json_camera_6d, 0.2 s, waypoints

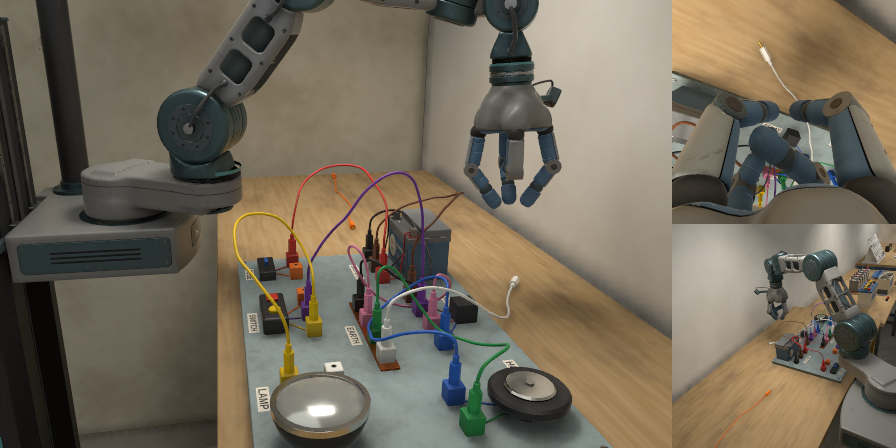R 255 -41 858, 7 97 25, -15 26 -95, 0, tips 0 -20 157, 22 0 157, 0 -23 109, -23 0 158. Base. Camera 1247, 1 -95 -32
{"arm": {"position": [0.255, -0.041, 0.858], "rotation": [0.986, -0.029, -0.163, -0.151, 0.257, -0.955], "gripper": 0.000, "thumb": [0.000, -0.020, 0.157], "index": [0.022, 0.000, 0.157], "middle": [0.000, -0.023, 0.109], "ring": [-0.023, 0.000, 0.158]}, "base": [0.000, 0.000, 0.000]}

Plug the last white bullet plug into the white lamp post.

{"arm": {"position": [0.268, 0.003, 0.886], "rotation": [0.943, 0.076, -0.324, -0.332, 0.221, -0.917], "gripper": 0.000, "thumb": [0.000, -0.021, 0.157], "index": [0.021, 0.000, 0.157], "middle": [0.000, -0.023, 0.110], "ring": [-0.022, 0.000, 0.158]}, "base": [0.000, 0.000, 0.000]}
